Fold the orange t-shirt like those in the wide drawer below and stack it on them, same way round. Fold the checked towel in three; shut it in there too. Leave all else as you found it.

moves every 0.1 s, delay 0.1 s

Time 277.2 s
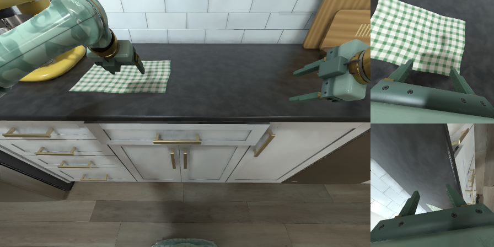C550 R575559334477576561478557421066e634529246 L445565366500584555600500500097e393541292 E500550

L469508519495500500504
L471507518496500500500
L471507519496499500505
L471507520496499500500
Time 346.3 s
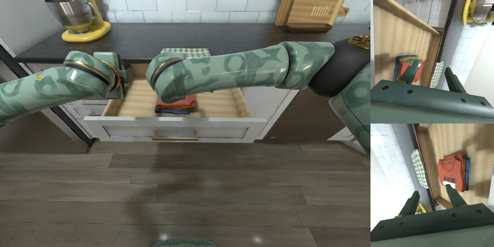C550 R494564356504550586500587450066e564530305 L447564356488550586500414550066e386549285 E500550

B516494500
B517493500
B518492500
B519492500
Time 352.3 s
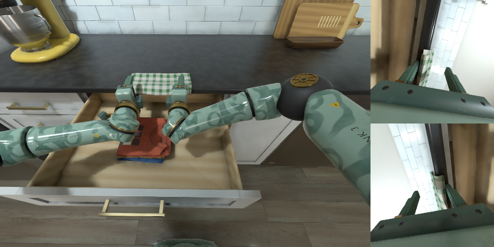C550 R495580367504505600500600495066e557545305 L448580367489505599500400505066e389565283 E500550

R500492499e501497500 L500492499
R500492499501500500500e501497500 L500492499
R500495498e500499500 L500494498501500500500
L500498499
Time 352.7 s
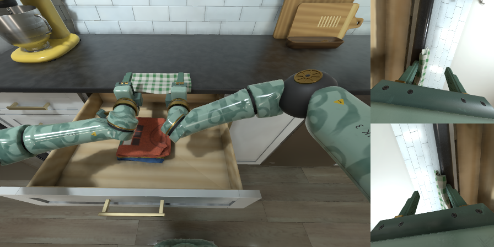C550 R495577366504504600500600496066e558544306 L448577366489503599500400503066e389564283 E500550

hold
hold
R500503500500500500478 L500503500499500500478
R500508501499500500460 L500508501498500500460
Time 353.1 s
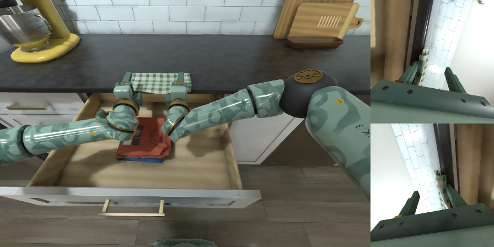C550 R495578366504504600501600496062e558544306 L448578367489504599500400504052e389564283 E500550

R500510500498500500461 L500510500498500500471
R500510500498500501470 L501510500498500500475
R500509500498500501500 L501509499498500500500e501500502
R500507499498500500500 L500508499498500500500
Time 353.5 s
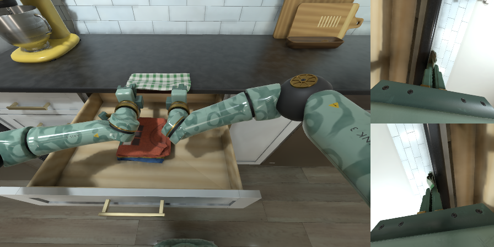C550 R495582367504507600500600493003e557546305 L448582367489507599500400507004e390565283 E500550

R500504499 L500504499498500500500
R500500499499500500500
hold
hold
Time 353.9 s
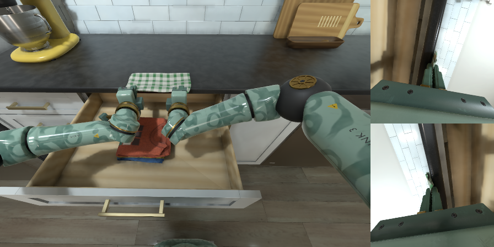C550 R495583366504509600500600491003e557547305 L448583367489509599500400509004e390565283 E500550

hold
R501495497494500500500e503489501 L500495497494500500500
R501490494488500500500e507480501 L500490494488500500500
R501488492486500500500e508479501 L500487492486500500500
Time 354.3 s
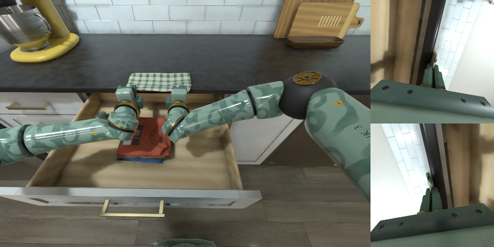C550 R495581365504518598500598482003e559542305 L448582366489518598500402518004e389562283 E500550

R501489492486501500500 L500488492486500500500
R501489494486501500500 L501490493486500500500
R502488494486500500500 L501489493486500500500
R501488492485500500500 L501488492486500500500
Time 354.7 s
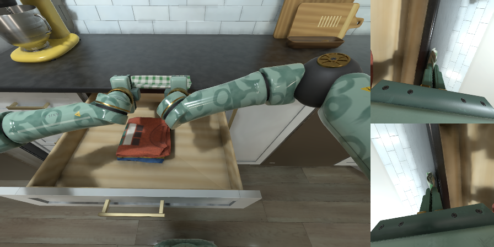C550 R496576362504541591500591459003e562535306 L448576362489541591500409541004e387556284 E500550

R501489491485500500500 L501488492486500500500
R503491488487502501500 L503491491486502501500
R504493484487504501500 L505493489487503501500
R505494482487505501500 L505494489487504501500
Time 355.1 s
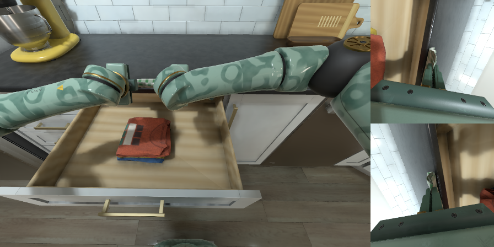C550 R496573357506557582498582443003e564529305 L449573358490556582502417556004e388550286 E500550

R505494481487505501500e499485498 L505494489487505501500
R505494481487505501500e501482497 L506494489487504501500
R505494481487504501500e501484497 L506494488487504501500
R505494481487505501500e502486497 L506494488487504501500
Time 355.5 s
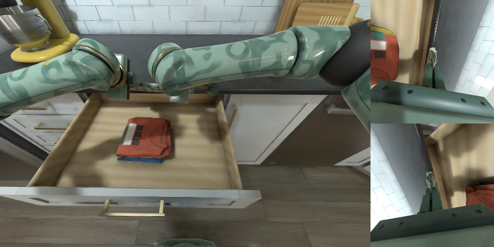C550 R498570349509572569492570429003e565522304 L452570354495571570508430571003e389544288 E500550

R505494482488505501500e502487497 L505494489488504501500
R505494482487505501500e502488497 L505493489488505501500
R506494481487505501500e500488497 L506494489488505502500
R507496481491508502500e500489497 L510497492490508503500
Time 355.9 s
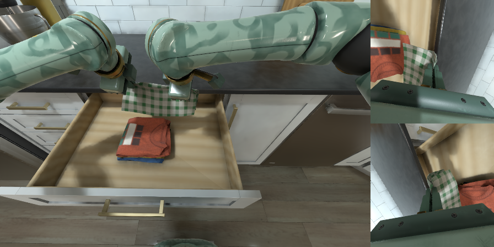C550 R501567339513585552484553417003e565517303 L455568348498584554517447583003e391539290 E500550

R508500481494512502500e501487496 L515500496493511503500
R508501480494513503500e499487496 L519501498495512502500
R508501480494513503500 L519501499495513502500
R509501480495513503500 L518501498495513503500
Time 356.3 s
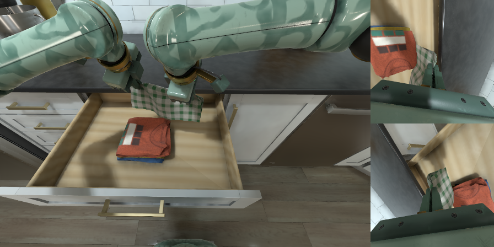C550 R504568332518589543468546417003e566511301 L462568348503588547532454583003e396538294 E500550

R508501480495513503500 L518501498495513503500
R507501480494513503500 L518501498496513503500
R507501480494512503500 L518501498496513503500
R507501480495512503500 L518501497495513503500
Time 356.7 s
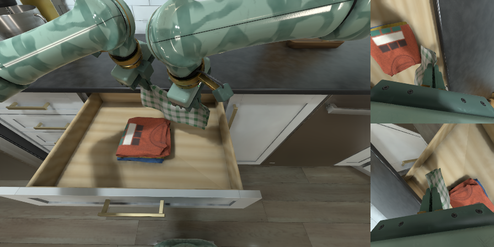C550 R507569323521593532450538422003e567506299 L470569347508591540550462578003e402538297 E500550

R508501480495513503500 L518501497495513503500
R508501480494513503500 L518501498495512503500
R507501480494513503500 L518500498495512503500
R507501480495513503500 L518500498495513503500
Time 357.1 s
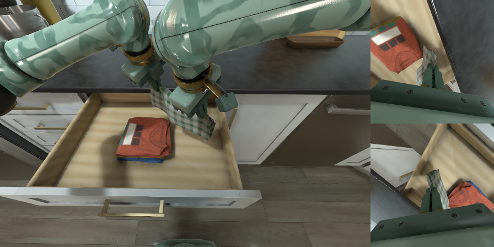C550 R511569314522596520434529431003e570503297 L478569346510595530566471569003e409537301 E500550

R507502481495513503500 L518501498496513502500
R507504485496512503500 L520503498498512502500
R506505490498511502500 L522506498499511502500
R506506492499511501500e505501500 L523507498499511502500
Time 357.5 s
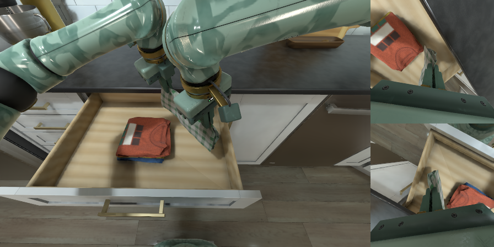C550 R514571308520597511421523443003e572501295 L487571346511596524579477556003e418538303 E500550

R506506492500512501500e506502500 L523506498500511501500
R506506492500512502500 L523506498500511501500
R506507492499511502500 L523507498500511502500
R507506492499511502500 L524506498500512502500
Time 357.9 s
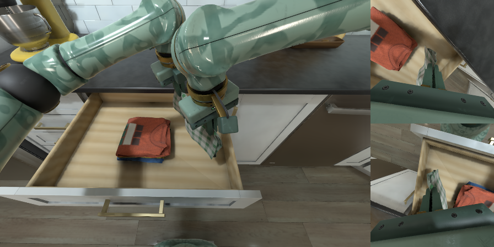C550 R516574304520598506412521458003e575501295 L497574345513597521588480542003e427541305 E500550

R507506492500511502500 L523506498500511501500
R506506492500511501500 L523506498500511501500
R505507492499511501500 L523506498500511501500
R506507492499511502500 L523506498500511501500
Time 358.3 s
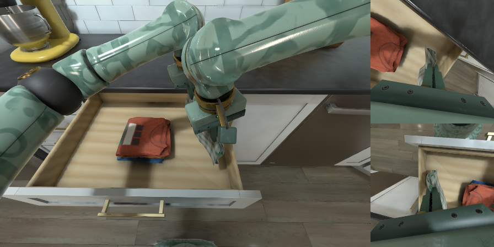C550 R519578301518598502405518476003e578501294 L509578344514598517595482524003e437543306 E500550

R506506492499511502500 L523506498500511502500
R506506492499512502500 L523506498500511502500
R506506492500512502500 L523506498500512501500
R506506492500511502500 L523506498500512501500
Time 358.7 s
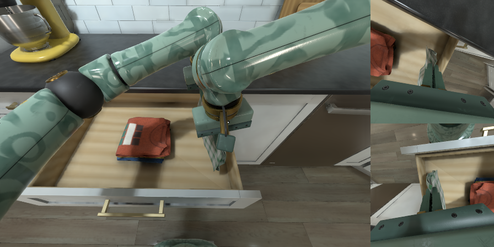C550 R522580298515599499402515491003e581502293 L518580344514598514598485509003e447545305 E500550

R506507493499510501500 L521507498500510501500
R506509495499506501500 L515509499500506501500
R506511498 L509511500
R506512499 L507512500
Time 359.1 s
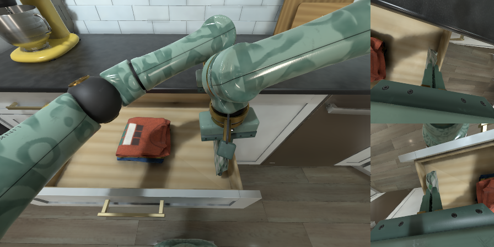C550 R525585296514599496401514500003e584504293 L525585344514598512599486499003e455547303 E500550

R506512499 L506512500
R506512499 L506512500
R507512499 L506512499
R507512499 L506511499
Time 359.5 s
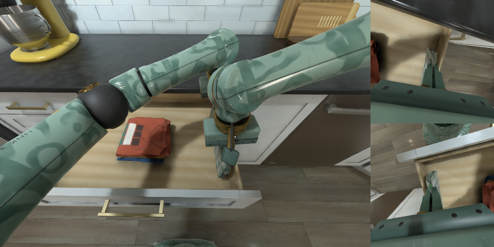C550 R528590296514599496401514500003e586507294 L528590344514598512599486500003e458550302 E500550

R506511499 L506511500
R503506499 L504507500
hold
hold
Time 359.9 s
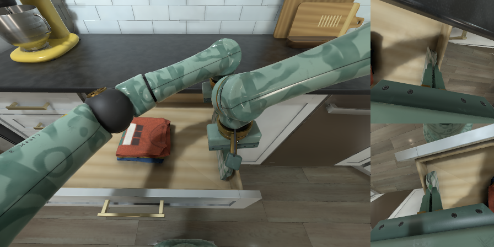C550 R529593296514599496401514500003e588509294 L530594344514598512599486500003e460551302 E500550

hold
R500500499
hold
hold
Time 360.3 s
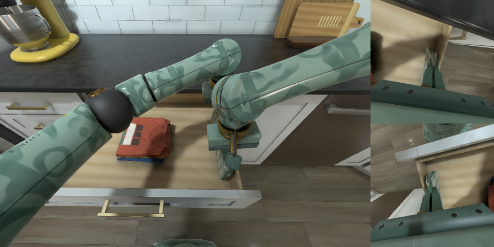C550 R529593296514599496401514500003e588510295 L530594344514598512599486500003e460551302 E500550

hold
hold
hold
hold
R499503499 L498503500
